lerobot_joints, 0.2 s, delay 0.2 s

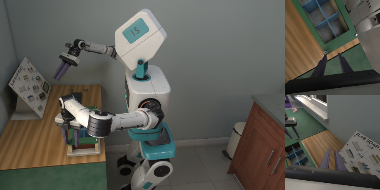R joints 92 71 -70 104 -74 62 -12, 551 -247 287, 54 54 -64, 71 -71 0, 18. L joints 114 35 -113 105 -73 78 -47, 441 150 110, 0 1 -100, -94 35 0, 47. Torso joints 325. Base. Camera 291 1126 1004, -17 -84 -52, -98 16 7
{"right_j1.pos": 92.4, "right_j2.pos": 70.7, "right_j3.pos": -70.1, "right_j4.pos": 103.5, "right_j5.pos": -74.3, "right_j6.pos": 62.1, "right_j7.pos": -11.5, "right_grip.pos": 14, "left_j1.pos": 113.6, "left_j2.pos": 35.1, "left_j3.pos": -112.7, "left_j4.pos": 104.7, "left_j5.pos": -73.3, "left_j6.pos": 77.6, "left_j7.pos": -46.7, "left_grip.pos": 37, "t1.pos": 325.3, "forward.pos": 0.0, "left.pos": 0.0, "turn_left.pos": 0.0}

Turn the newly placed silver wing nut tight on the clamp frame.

{"right_j1.pos": 92.3, "right_j2.pos": 70.7, "right_j3.pos": -70.0, "right_j4.pos": 103.5, "right_j5.pos": -74.2, "right_j6.pos": 62.1, "right_j7.pos": -11.6, "right_grip.pos": 14, "left_j1.pos": 113.1, "left_j2.pos": 29.7, "left_j3.pos": -111.9, "left_j4.pos": 102.3, "left_j5.pos": -72.2, "left_j6.pos": 76.6, "left_j7.pos": -34.5, "left_grip.pos": 38, "t1.pos": 325.3, "forward.pos": -0.1, "left.pos": 0.0, "turn_left.pos": 0.0}
